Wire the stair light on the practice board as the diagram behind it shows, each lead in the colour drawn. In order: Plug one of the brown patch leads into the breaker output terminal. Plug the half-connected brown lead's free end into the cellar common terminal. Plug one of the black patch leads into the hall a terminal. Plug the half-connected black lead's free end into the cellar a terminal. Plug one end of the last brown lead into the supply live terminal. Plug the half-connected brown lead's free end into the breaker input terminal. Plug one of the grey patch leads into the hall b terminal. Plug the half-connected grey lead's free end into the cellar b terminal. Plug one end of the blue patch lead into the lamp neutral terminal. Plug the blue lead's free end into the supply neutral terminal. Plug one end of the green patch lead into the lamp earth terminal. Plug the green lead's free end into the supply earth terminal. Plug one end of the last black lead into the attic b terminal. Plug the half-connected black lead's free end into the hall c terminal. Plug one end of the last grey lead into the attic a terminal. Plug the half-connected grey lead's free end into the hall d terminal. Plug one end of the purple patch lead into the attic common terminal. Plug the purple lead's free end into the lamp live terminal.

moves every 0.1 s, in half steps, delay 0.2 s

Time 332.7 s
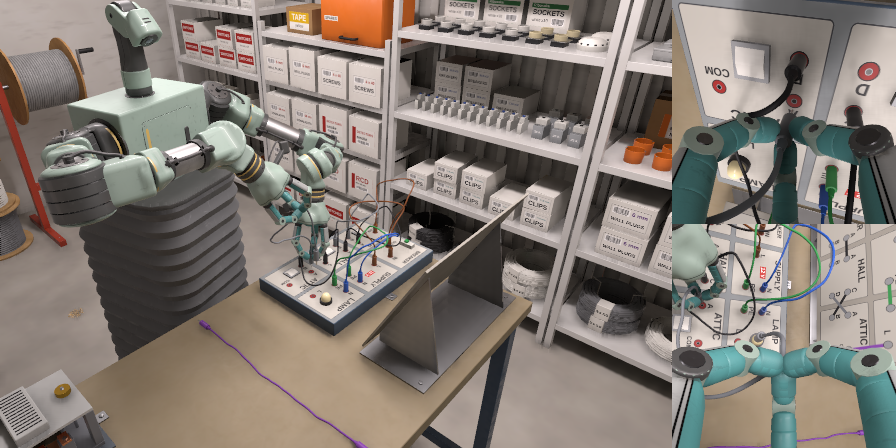C530 R481636492558577527542500409000t500491634i506503634m494503634e402587422 L483690529495596474513526596008t500513644i510494644m490496643e492650612

hold
hold
hold
hold
hold
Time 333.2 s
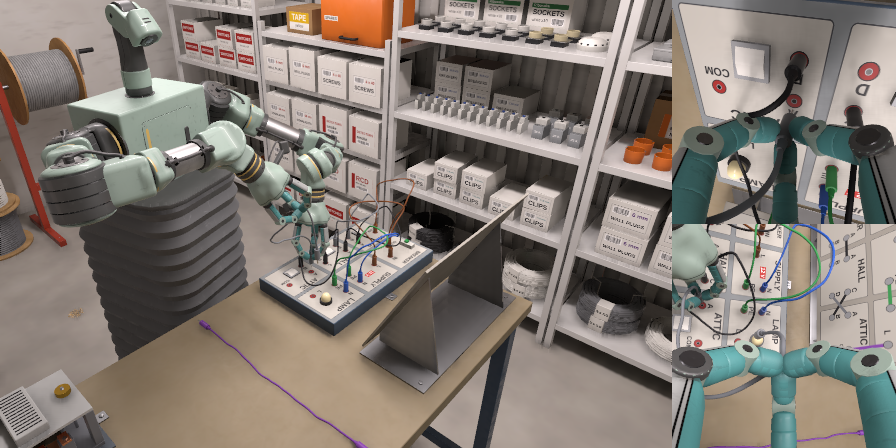C530 R481636492558577527542500409000t500491634i506503634m494503634e402587422 L483690529495596474513526596008t500513644i510494644m490496643e492650612

hold
L496500500
L496502500
L496506498
L498508498
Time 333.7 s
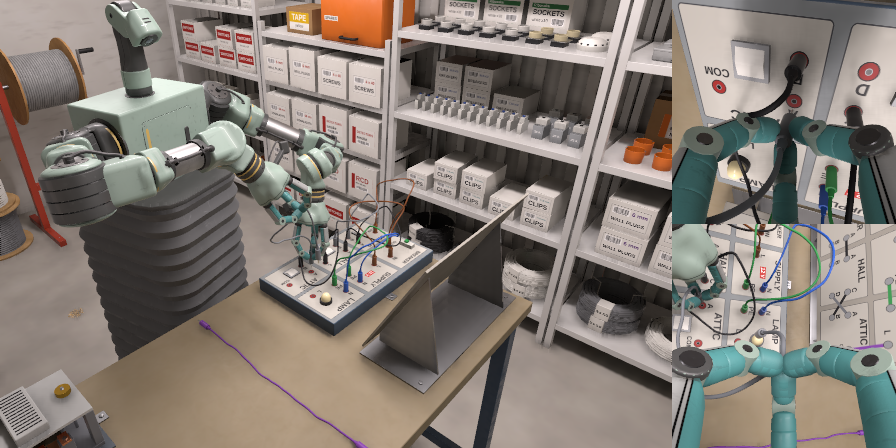C530 R481636492558577527542500409000t500491634i506503634m494503634e402587422 L483690529495596474513526596008t500513644i510494644m490496643e492650612

L498510498502500500500
L498510498
L498510498
L496510500
L496510500
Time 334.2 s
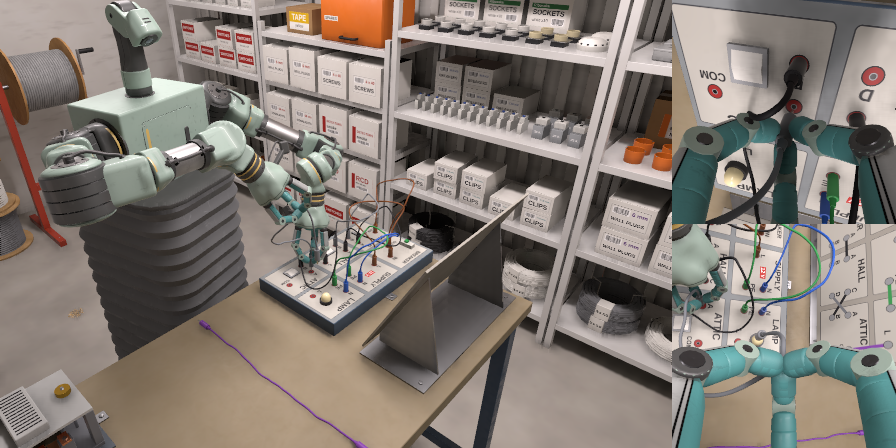C530 R481636492558577527542500409000t500491634i506503634m494503634e402587422 L483693528495597475513526596008t500513644i510494644m490496643e492651612

L498510500
L498510500
L498512502
L496514502
L498516502
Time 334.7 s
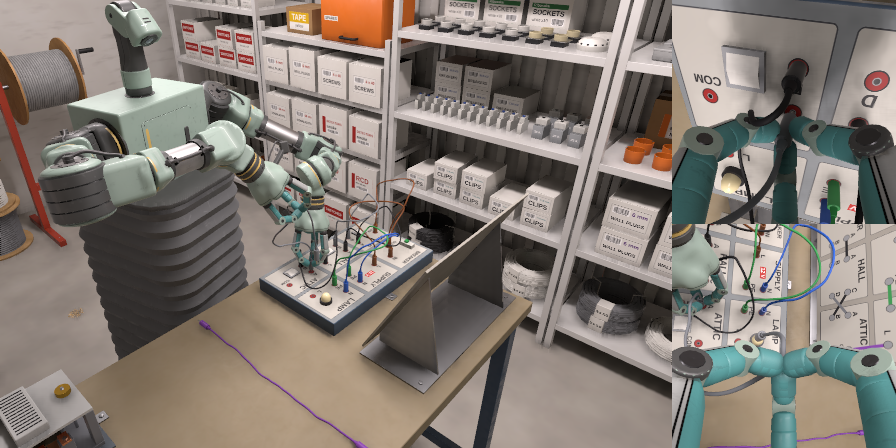C530 R481636492558577527542500409000t500491634i506503634m494503634e402587422 L483695528495597475513526596008t500513644i510494644m490496643e491652612

L496516502
L496518504
L496520504
L496524506
L496524504
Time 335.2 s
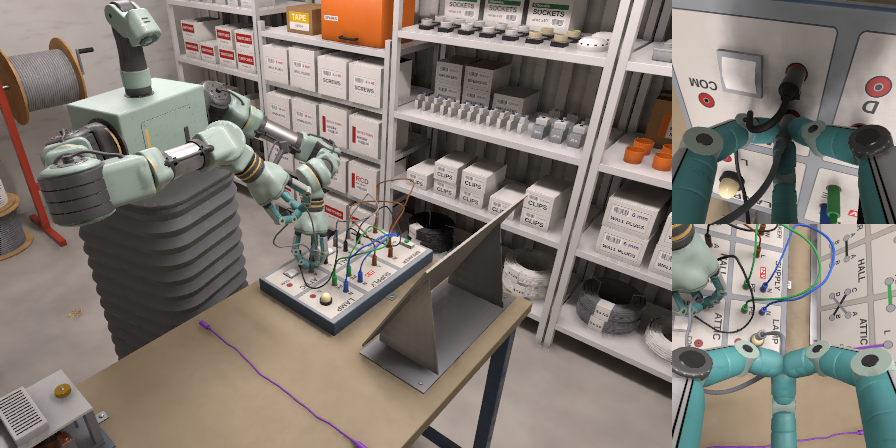C530 R481636492558577527542500409000t500491634i506503634m494503634e402587422 L483696529495597474513526596007t500512644i510493644m491495643e490653612

L494522506
L494522506502500502500
hold
L494520504
hold
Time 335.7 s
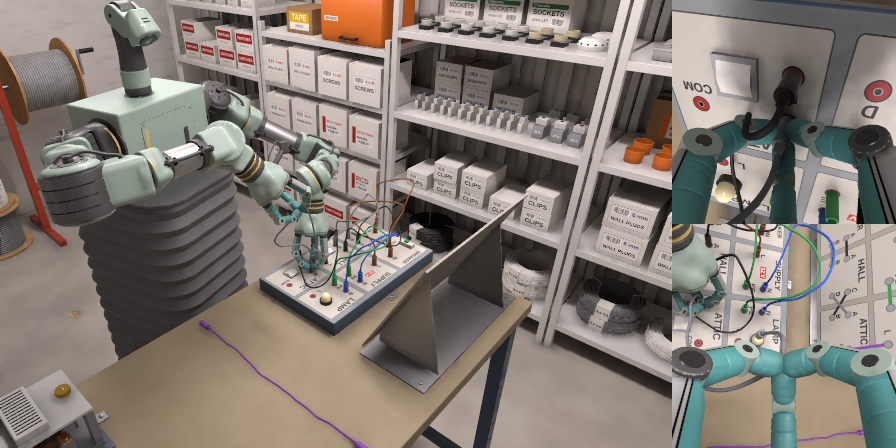C530 R481636492558577527542500409000t500491634i506503634m494503634e402587422 L483698529495596474514526595007t500511643i509492644m491494643e490654613

hold
hold
hold
hold
hold
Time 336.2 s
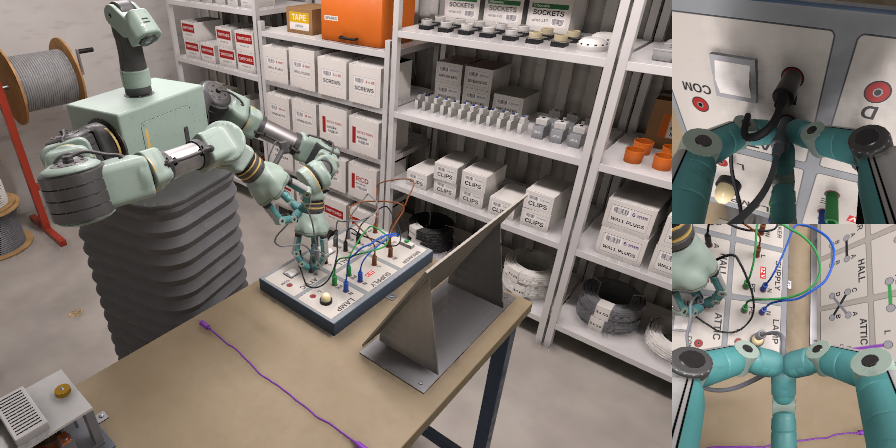C530 R481636492558577527542500409000t500491634i506503634m494503634e402588422 L483698529495596474513526596007t500510643i509491644m491494643e489654613

L494514504t500488494
L494508504t500495497i491509493m511507493
L496498504t500509502i505501500m496498500
L496484506t500517504i514495503m486493503
L498466510t500518504i515494503m485492503
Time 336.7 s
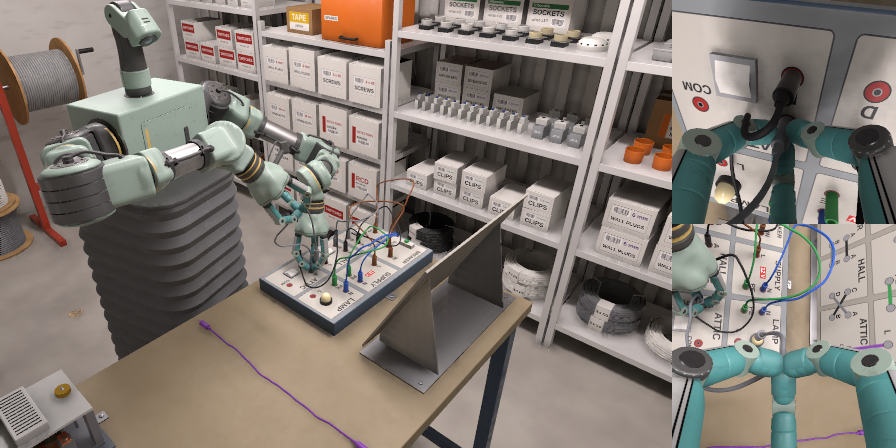C530 R481636492558577527542500409000t500491634i506503634m494503634e402588422 L483698529495597474513526596008t500511643i510491644m490494643e490654613

L503446514t500510502i513494502m488493503
L511428521i505498500m495497501
L521416529i501500500
L534406532500502500500
L541402528498506500500
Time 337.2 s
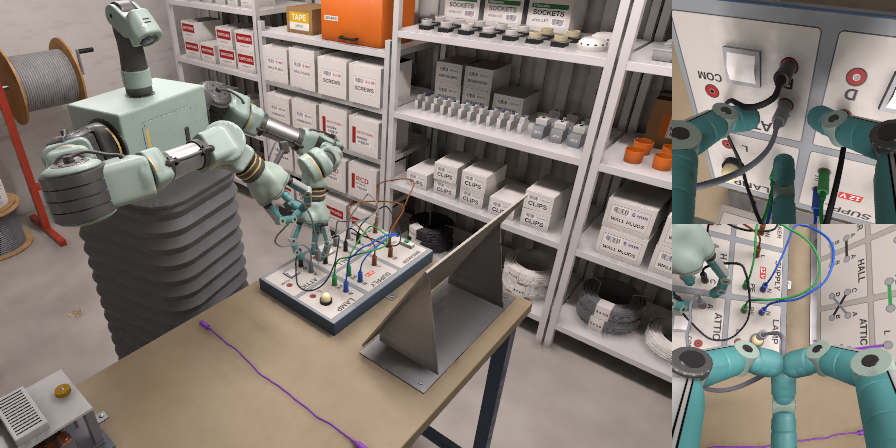C530 R481636492558577527542500409000t500491634i506503634m494503634e402587422 L484688532495597475513525596041t500529647i525485646m475486647e492650614

L540406508496516502500
L535412486494524504500
L528420465492534504500
L526424451490538504500
L523426445488542505500
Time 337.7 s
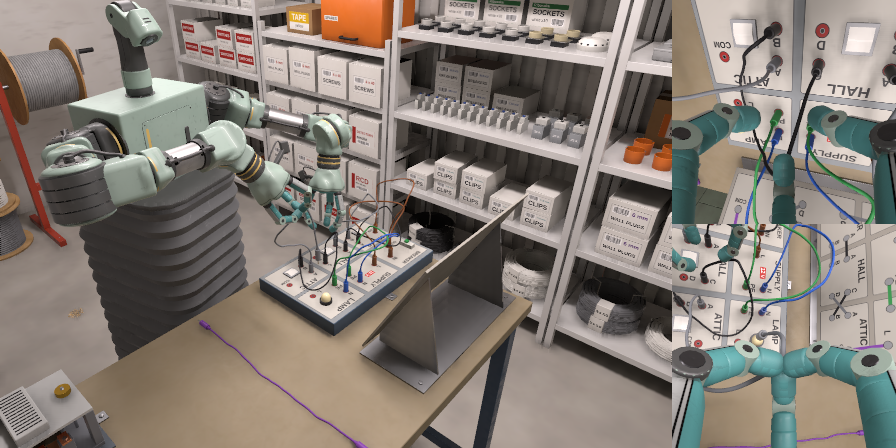C530 R481636492558577527542500409000t500491634i506503634m494503634e402587422 L493668534490596473523528593041t500529647i524486646m475486647e497636617

L523426443488542505500
L523428443488542505500
L523428443488542503500
L521432443488542503500
L515438441488538503500
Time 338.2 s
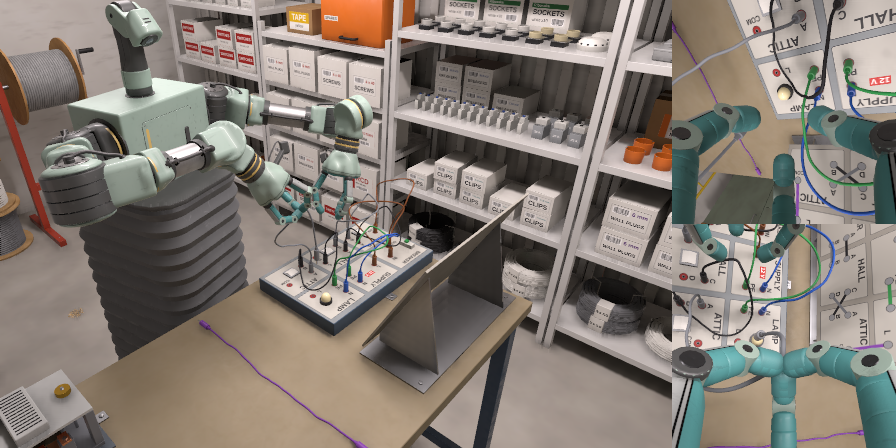C530 R481636492558577527542500409000t500491634i506503634m494503634e402587422 L499652521477593471550537578041t500529647i524486646m475486647e502625605

L497462438490530502500
L479486439494520502500
L469506449
L472512465498504500500
L481510483
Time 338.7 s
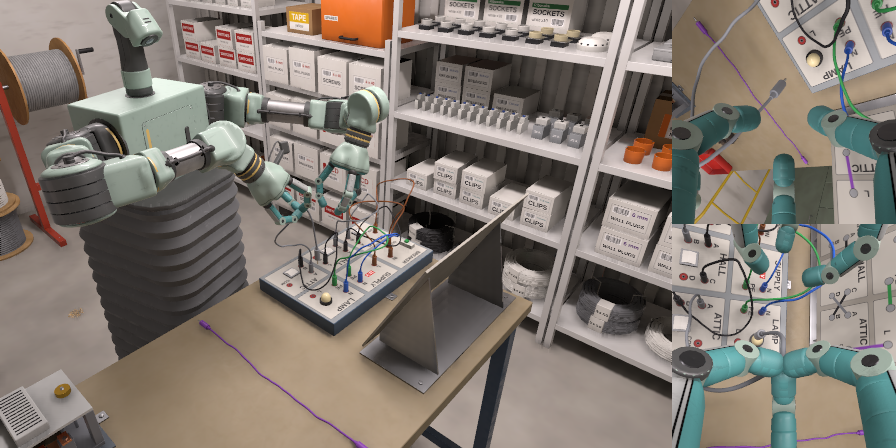C530 R481636492558577527542500409000t500491634i506503634m494503634e402587422 L499642508467590471566544561041t500529647i524486646m475486647e504615590

hold
hold
hold
hold
hold
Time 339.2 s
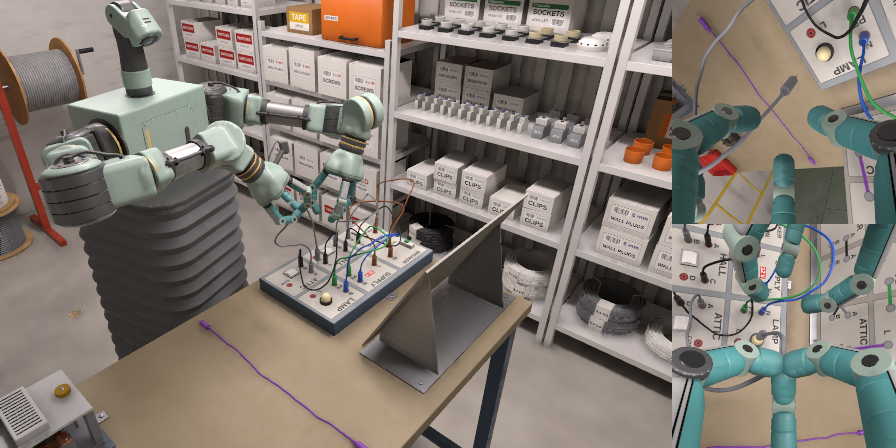C530 R481636492558577527542500409000t500491634i506503634m494503634e402587422 L496644504467590471567544560041t500529647i524486646m475486647e503617586

hold
L492512498t500496500i497502500m504502500
L486530493t500495500i496502500
L477552487502500500500t500495500i496502500m504503500
L473564483t500499500i499500500m501501500
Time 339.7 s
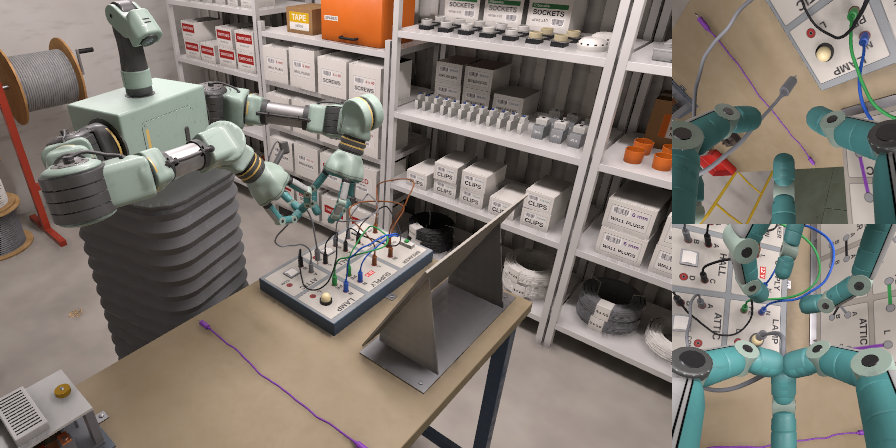C530 R481636492558577527542500409000t500491634i506503634m494503634e402587422 L496646504467590471567544560037t500526647i523487647m477487647e503617586

L471572479502500498500t500494498i493504497m508504497
L471572479502500498500t500498500i498502500m502501500
L473562483t500494498i493505497m508504497
L479546489t500501501i501500501m498499501
L488526495m498499501
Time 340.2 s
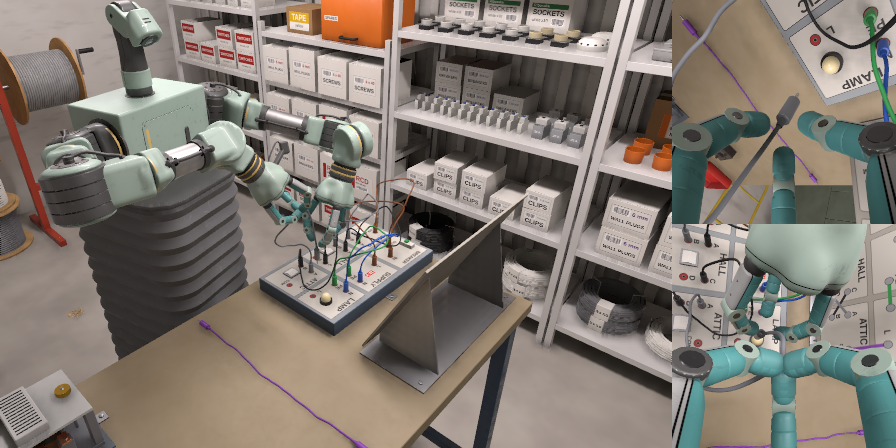C530 R481636492558577527542500409000t500491634i506503634m494503634e402587422 L490661499468591472567542561025t500520646i518490645m483490646e501627583

Li503498502
hold
R498498502
hold
hold
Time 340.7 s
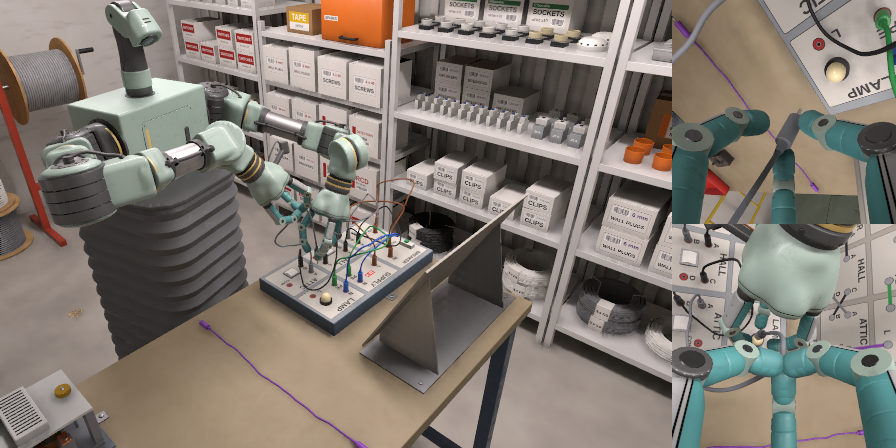C530 R481636492558577527542500409000t500491634i506503634m494503634e402587422 L489666498468591472567542561026t500521647i518490646m482489646e500631582

hold
hold
hold
L498498498t500496500i496502500m503502500
L498500496t500495500m504502500
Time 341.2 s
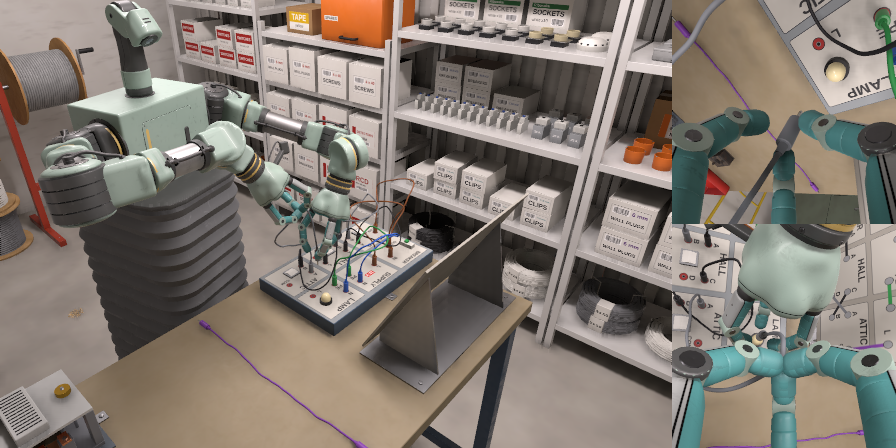C530 R481636492558577527542500409000t500491634i506503634m494503634e402587422 L489666498468591472567542561026t500521647i518490647m482489646e500631582

Lt500495500i496502500m504502500
Lt500495500i496502500m504502500
Lt500495500i496502500m504502500
Lt500495500i496503500m504503500
Lt500495500i495503500m504503500
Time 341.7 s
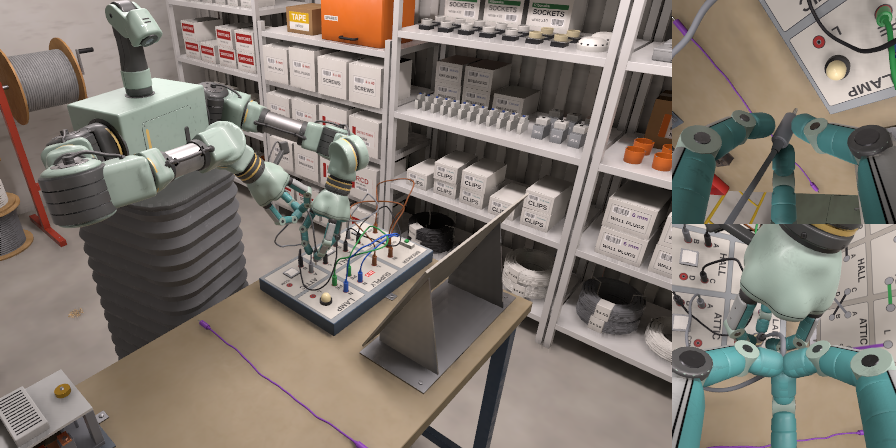C530 R481636492558577527542500409000t500491634i506503634m494503634e402587422 L489666497468591472567542561015t500514647i514492647m486492646e500631581

Lt500496498i495503497m504503497
Lt500489494i486508491m514508491
Lt500482489i477513483m522513484
Lt500481488i476513482m524513483
hold
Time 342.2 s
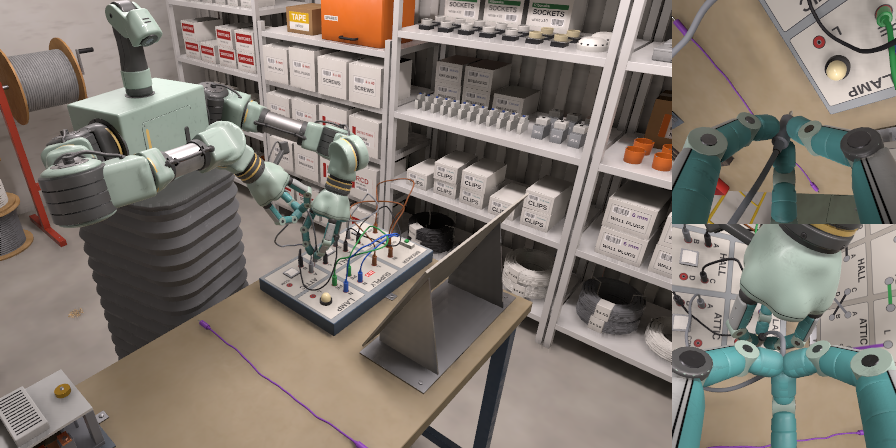C530 R481636492558577527542500409000t500491634i506503634m494503634e402587422 L489666497468591472567542561008t500511646i511494646m489494646e500631581

hold
Rt500505496i493496494m507496494
Rt500495498i504503497m496502497
Rt500483500i516509499m484509499
Rt500480500i520512500m480512499
hold
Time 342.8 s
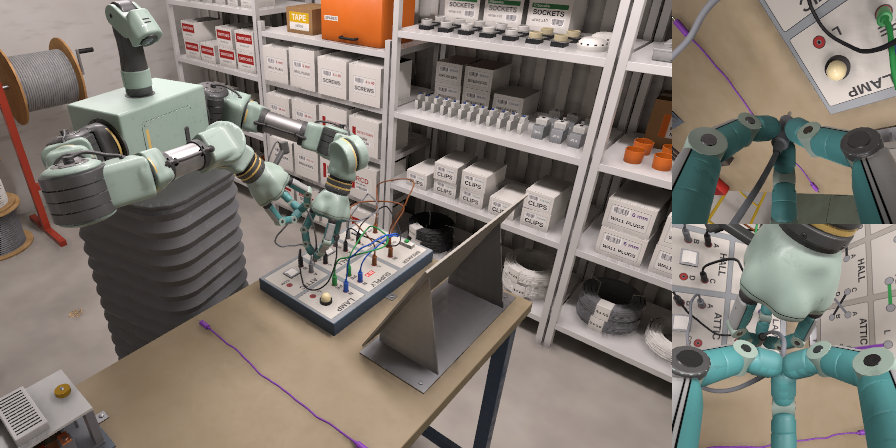C530 R481636492558577527542500409003t500489632i507504632m492504632e402587422 L489666497468591472567542561007t500510646i510494646m489494646e500631581

Ri508505500m492505500
hold
hold
R496494500
R490486498 L498496506500498500500
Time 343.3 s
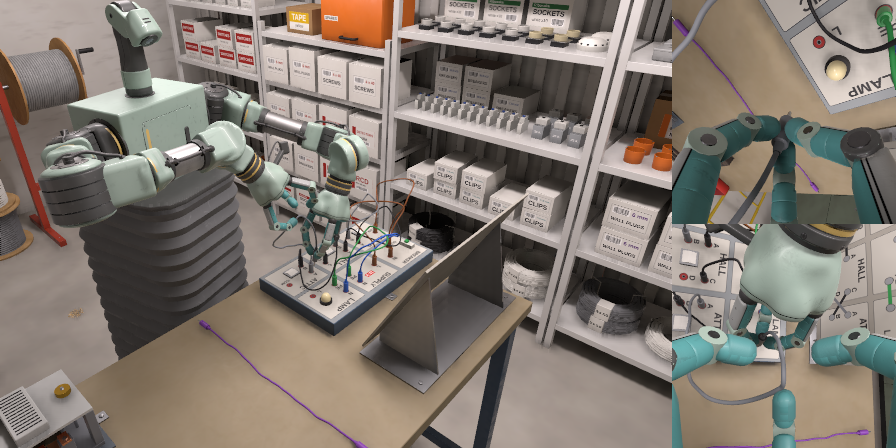C530 R481636492558577527542500409043t500470633i526515632m475515632e402587422 L489666497468591472567542561007t500510646i510494646m489494646e500631581

R476476491 L497496520502490500500
R459466482502504504500 L494496544504476500500e500520538
R444480469505514514500 L490498573508460498500
R436516459509526526500 L487498599510444498500
R433562449512538535500 L488498615512434497500
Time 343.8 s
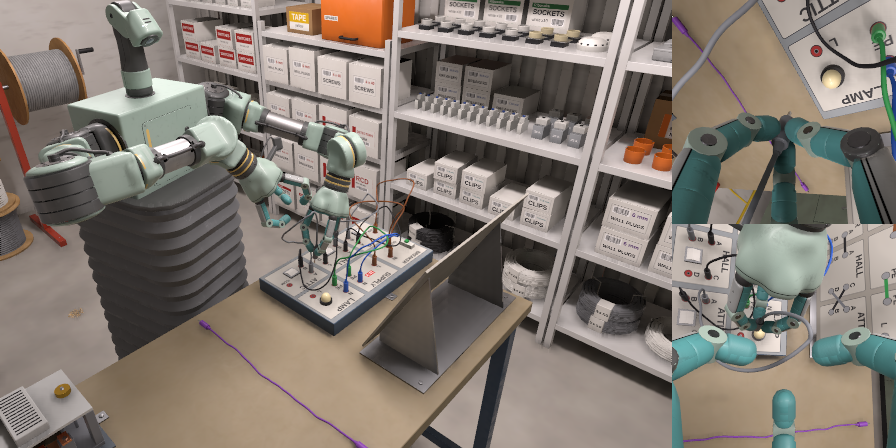C530 R477632489557577527541502409044t500470633i526515632m474515632e398586421 L488666502471591471561541568007t500510646i510494646m489494646e500632585

R435596445514548541500 L488498623514430499500
R437614441514554543500 L488500621514428499500t500483490i476512483m524512483
R437618439510556544500 L488504619514428499500
R437620441508558544500 L487520609514430499500
R439620443504560542500e494544492 L489542595514432499500
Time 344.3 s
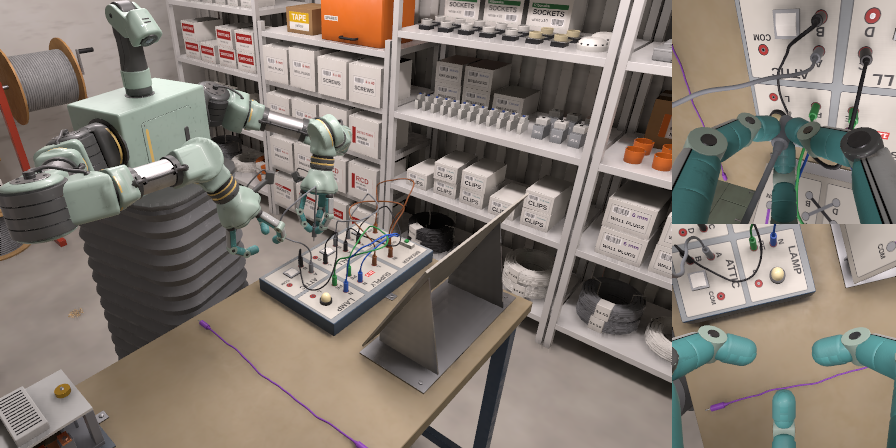C530 R462650477541589519506518402044t500470633i526515632m474515632e389591416 L486666528489594469519533593007t500510646i510494646m489494646e499638608

R446624451502562540500 L490564573512440499500
R454630458498562538500 L495576552508454500500
R464634468496560536500 L495578530506470500500
R475634475492558534500 L499574514
R481614481491550528500 L498560506
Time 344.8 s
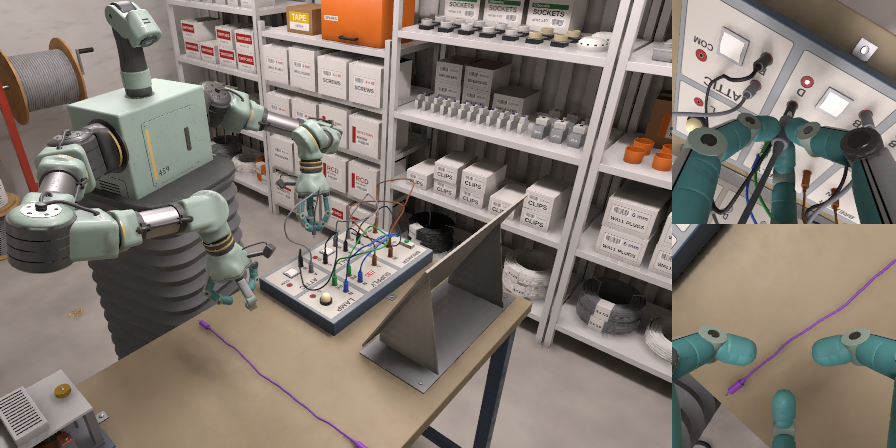C530 R449679464517598508454515412044t500470633i526515632m474515632e387602414 L485679546502597475475525594007t500510646i510494646m489494646e492643625

R485582489493538520500 L498542502
R490546494494522510500 L498522502500500498500
R494520498496510504500 L496508500
hold
hold
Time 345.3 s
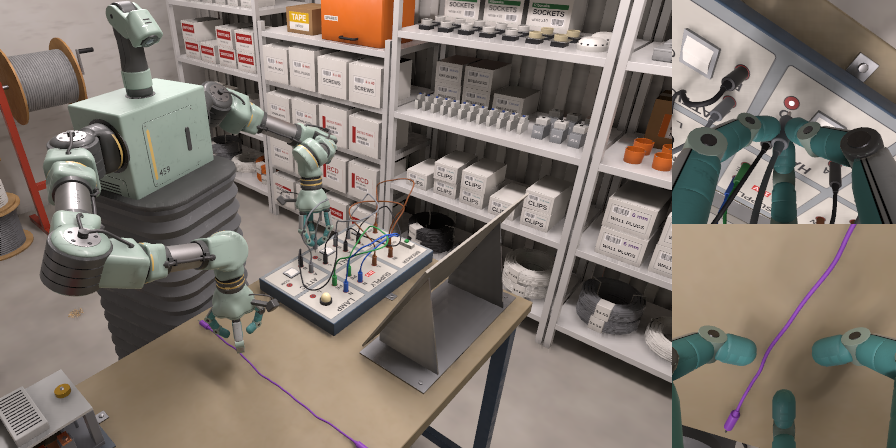C530 R445700461500600500428500431044t500470633i526515632m474515632e395615417 L485690547504597476471524593007t500510646i510494646m489494646e487650628

hold
hold
Li476511483m525511483
hold
hold
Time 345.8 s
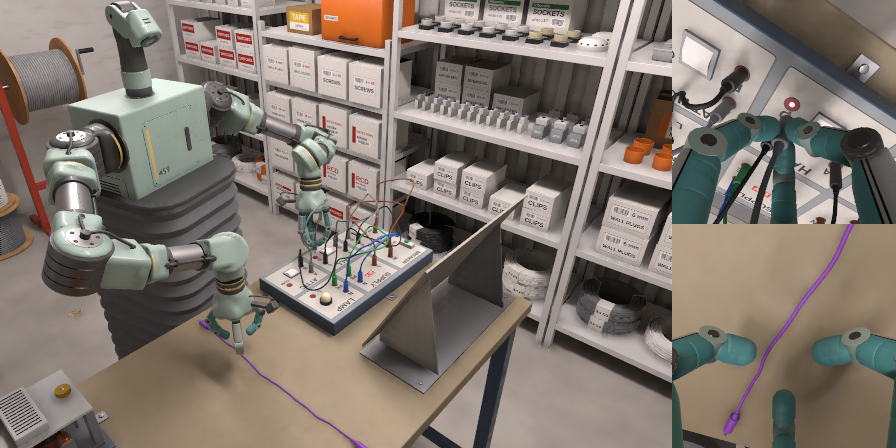C530 R445701461500600500428500431044t500470633i526515632m474515632e396616417 L485690547504597476471524593007t500510646i510494646m489494646e487650628

hold
L498500500
L498504500
L498508500
L498510500
L498510500
L498510500
